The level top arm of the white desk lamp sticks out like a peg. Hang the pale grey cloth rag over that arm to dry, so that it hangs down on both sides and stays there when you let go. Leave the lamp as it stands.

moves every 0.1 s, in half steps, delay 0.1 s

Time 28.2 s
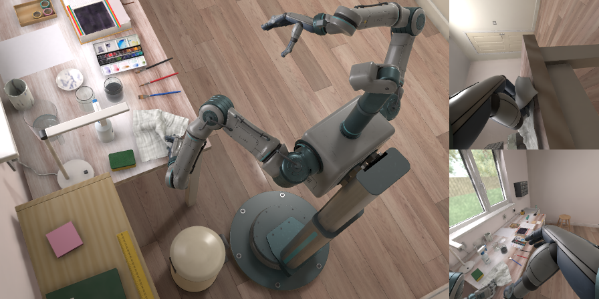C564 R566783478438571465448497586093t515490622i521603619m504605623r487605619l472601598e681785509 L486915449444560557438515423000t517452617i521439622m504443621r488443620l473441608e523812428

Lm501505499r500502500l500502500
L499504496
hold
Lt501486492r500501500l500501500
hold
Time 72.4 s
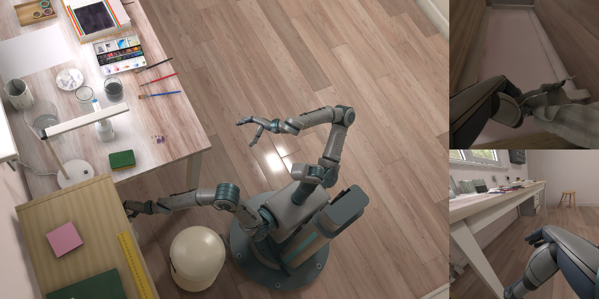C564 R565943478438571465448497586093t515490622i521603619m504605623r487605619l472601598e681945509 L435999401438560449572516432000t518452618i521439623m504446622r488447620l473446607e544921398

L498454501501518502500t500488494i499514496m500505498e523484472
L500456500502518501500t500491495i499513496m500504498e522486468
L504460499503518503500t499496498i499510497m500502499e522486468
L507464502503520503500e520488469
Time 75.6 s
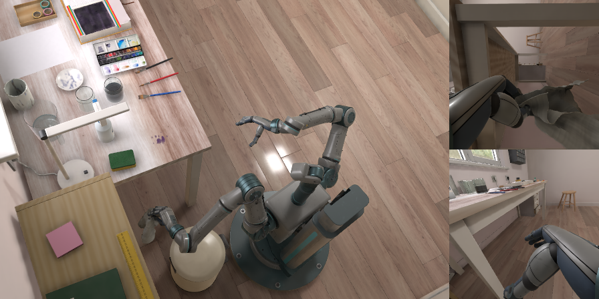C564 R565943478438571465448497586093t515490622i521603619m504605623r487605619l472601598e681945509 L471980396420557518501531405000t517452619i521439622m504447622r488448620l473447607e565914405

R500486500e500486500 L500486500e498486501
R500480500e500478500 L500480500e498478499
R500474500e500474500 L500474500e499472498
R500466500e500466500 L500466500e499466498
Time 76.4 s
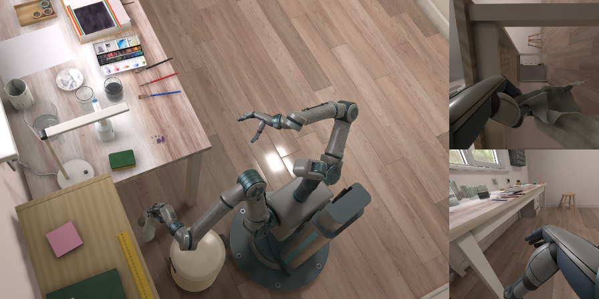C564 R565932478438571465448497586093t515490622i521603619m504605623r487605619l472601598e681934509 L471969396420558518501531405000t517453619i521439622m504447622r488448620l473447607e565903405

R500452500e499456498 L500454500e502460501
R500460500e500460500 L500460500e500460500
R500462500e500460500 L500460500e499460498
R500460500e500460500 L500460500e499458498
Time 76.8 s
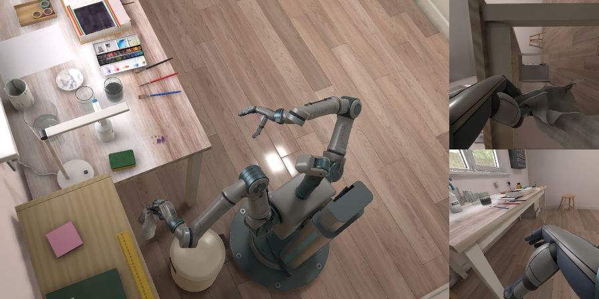C564 R565921478438571465448497586093t515490622i521603619m504605623r487605619l472601598e680925508 L471958396420557518501531405000t517453619i521439622m504447622r488448620l473447607e565894406

R500460500e500460500 L500460500e498460499
R500460500e500460500 L500458500e500460500
R500460500e500460500 L500460500e500460500
R500462500e500460500 L500462500e498460499
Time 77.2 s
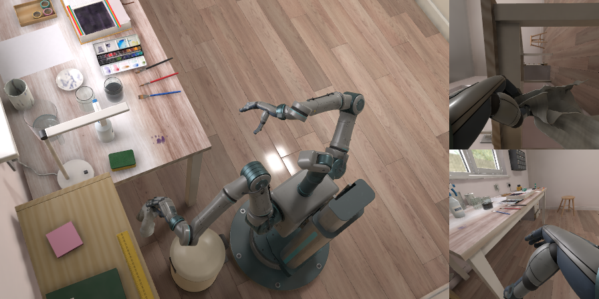C564 R565912478438571465448497586093t515490622i521603619m504605623r487605619l472601598e680916508 L471949396420558518501531405000t517453619i521439622m504447622r488448620l473447607e566885405

R500460500e500458500 L500460500e498458499
R500456500e500456500 L500456500e500458500
R500456500e500458500 L500458500e500458500
R500460500e500460500 L500460500e498458499
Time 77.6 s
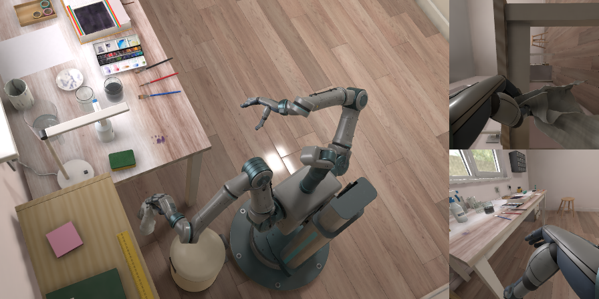C564 R565903478438571465448497586093t515490622i521603619m504605623r487605619l472601598e680906508 L471940396420557518501531405000t517453619i521439622m504447622r488448620l473447607e565876405

R500460500e500458500 L500458500e500458500
R500458500e500458500 L500458500e500458500
R500458500e500458500 L500460500e499458498
R500462500e500460500 L500462500e498460499
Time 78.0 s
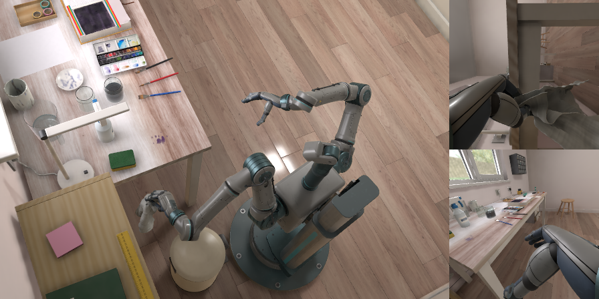C564 R565894478438571465448497586093t515490622i521603619m504605623r487605619l472601598e680897508 L471931396420557518501531405000t517453619i521439622m504447622r488448620l473447607e565867406

R500458500e500458500 L500456500e500458500
R500458500e500458500 L500458500e500458500
R500462500e500460500 L500462500e498460499
R500460500e500460500 L500460500e500460500
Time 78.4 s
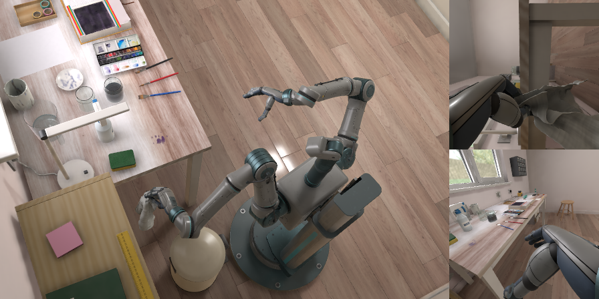C564 R565885478438571465448497586093t515490622i521603619m504605623r487605619l472601598e680888508 L471922396420557518501531405000t517453619i521439622m504447622r488448620l473447607e565858405

R500458500e500460500 L500458500e500460500
R500458500e500458500 L500456500e500460500
R500458500e500458500 L500458500e500458500
R500458500e500458500 L500458500e500458500
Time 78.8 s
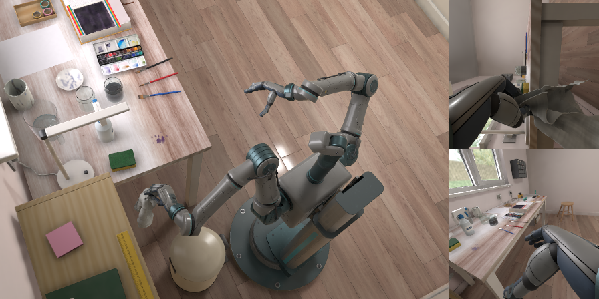C564 R565876478438571465448497586093t515490622i521603619m504605623r487605619l472601598e680879508 L471912396420557518501531405000t517453619i521439622m504447622r488448620l473447607e565849405

R500458500e500458500 L500458500e500458500
R500458500e500458500 L500460500e499458498
R500460500e500460500 L500460500e498458499
R500460500e500460500 L500460500e500460500
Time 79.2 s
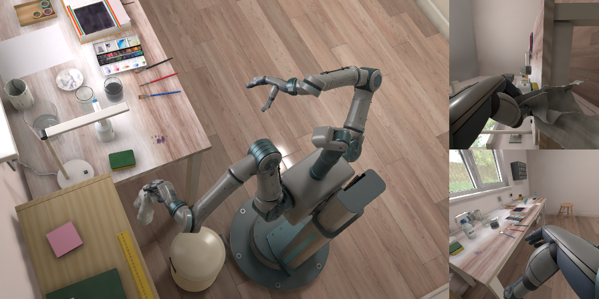C564 R565866478438571465448497586093t515490622i521603619m504605623r487605619l472601598e680870508 L471903396420557518501531405000t517453619i521439622m504447622r488448620l473447607e565839405

R500460500e500460500 L500458500e500460500
R500460500e500460500 L500458500e500460500
R500460500e500460500 L500460500e500460500
R500460500e500460500 L500462500e500460500
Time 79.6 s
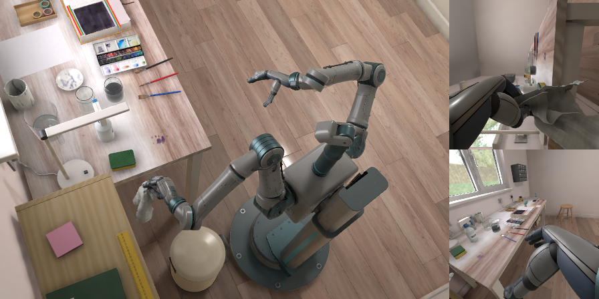C564 R565857478438571465448497586093t515490622i521603619m504605623r487605619l472601598e680861508 L471894396420557518501531405000t517453619i521439622m504447622r488448620l473447607e565830405

R500462500e500460500 L500462500e498460499
R500462500e500460500 L500462500e498460499
R500466500e501462502 L500466500e498460499
R500470500e502464501 L500470500e495460497
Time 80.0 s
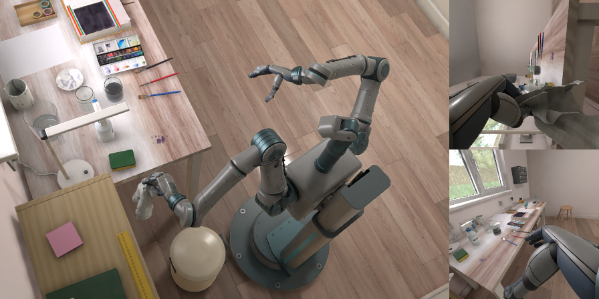C564 R565849478438571465448497586093t515490622i521603619m504605623r487605619l472601598e680852508 L471886396420557518501531405000t517453619i521439622m504447622r488448620l473447607e565821405

R500476500e502472501 L500476500e495470497
R500482500e500482500 L500484500e498482499
R500490500e500492500 L500490500e500492500
hold
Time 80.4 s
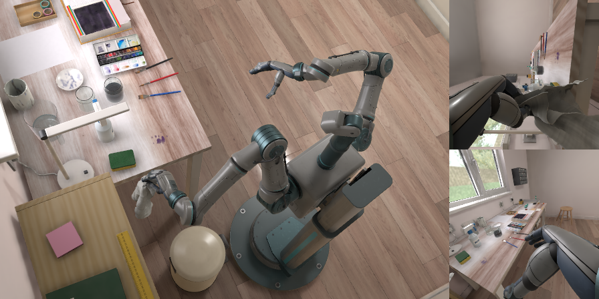C564 R565844478438571465448497586093t515490622i521603619m504605623r487605619l472601598e681846509 L471881396420557518501531405000t517453619i521439622m504447622r488448620l473447607e564815405

hold
hold
hold
R500494500 L500494500
R500486500e500488500 L500488500e500488500
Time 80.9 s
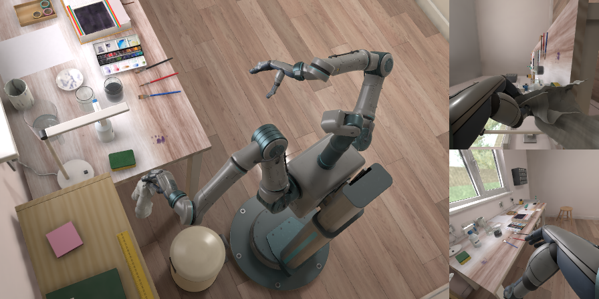C564 R565843478438571465448497586093t515490622i521603619m504605623r487605619l472601598e681845509 L471880396420557518501531405000t517453619i521439622m504447622r488448620l473447607e564814405

R500478500e500476500 L500478500e499476498
R500472500e500468500 L500470500e498468499
R500464500e500464500 L502464499e500464500
R500456500e500458500 L500456500e502460501
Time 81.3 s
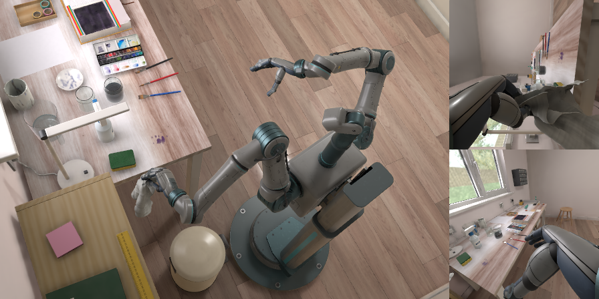C564 R565839478438571465448497586093t515490622i521603619m504605623r487605619l472601598e681841508 L471875396420557518501531405000t517453619i521439622m504447622r488448620l473447607e565810405

R500448500e498456499 L500448500e505458503
R500450500e498456499 L500450500e505458503
R500458500e500458500 L500456500e500458500
R500460500e500458500 L500458500e500458500
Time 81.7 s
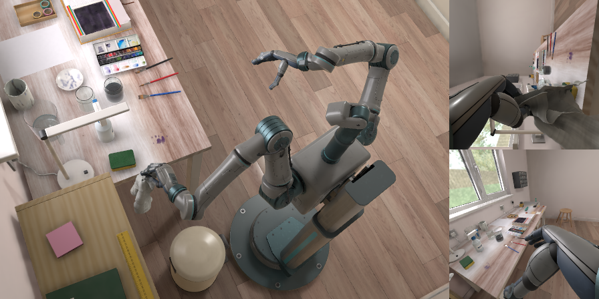C564 R565828478438571465448497586093t515490622i521603619m504605623r487605619l472601598e680831508 L471865396420557518501531405000t517453619i521439622m504447622r488448620l473447607e565801405

R500456500e500458500 L500458500e500458500
R500456500e500458500 L500458500e500458500
R500460500e500458500 L500460500e499458498
R500460500e500458500 L500460500e500460500
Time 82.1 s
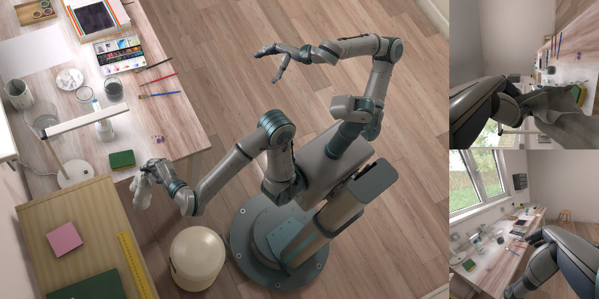C564 R565819478438571465448497586093t515490622i521603619m504605623r487605619l472601598e680822508 L471856396420557518501531405000t517453619i521439622m504447622r488448620l473447607e565792405

R500460500e500460500 L500460500e500460500
R500462500e500460500 L500462500e498460501
R500460500e500460500 L500460500e500460500
R500460500e500460500 L500460500e500460500
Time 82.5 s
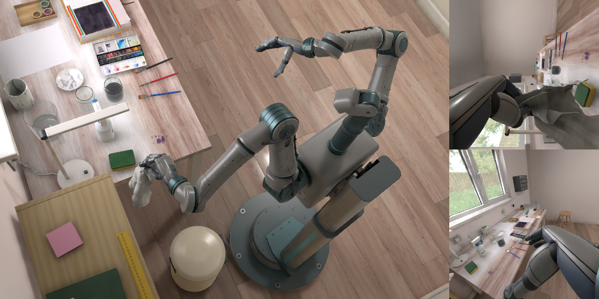C564 R565810478438571465448497586093t515490622i521603619m504605623r487605619l472601598e680813508 L471847396420557518501531405000t517453619i521439622m504447622r488448620l473447607e565783405

R500458500e500458500 L500456500e502458499
R500460500e500460500 L500460500e500458500
R500458500e500458500 L500458500e500460500
R500460500e500460500 L500460500e500460500
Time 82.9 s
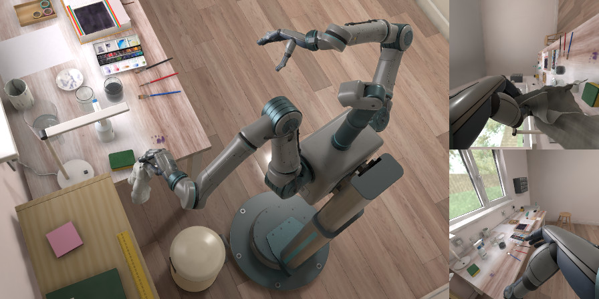C564 R565801478438571465448497586093t515490622i521603619m504605623r487605619l472601598e680804508 L471838396420557518501531405000t517453619i521439622m504447622r488448620l473447607e565774405

R500462500e500462500 L500460500e500460500
R500460500e500460500 L500460500e500460500
R500460500e500460500 L500460500e500460500
R500462500e500460500 L500462500e498460499
